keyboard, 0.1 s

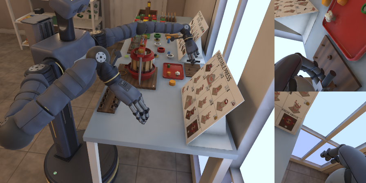R -7 485 543, 0 100 0, 93 0 -37, 96, tips 15 -12 123, 21 106 124, 4 106 125, -13 107 122, -28 104 102. L 410 641 1262, 47 88 -5, 11 0 99, 14, tips 15 -32 124, 24 -60 125, 6 -60 125, -10 -40 60, -21 -40 55. Base. Camera 689, 2 59 81, 100 -4 0

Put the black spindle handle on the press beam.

L> a5 r18 s14 q2 x13
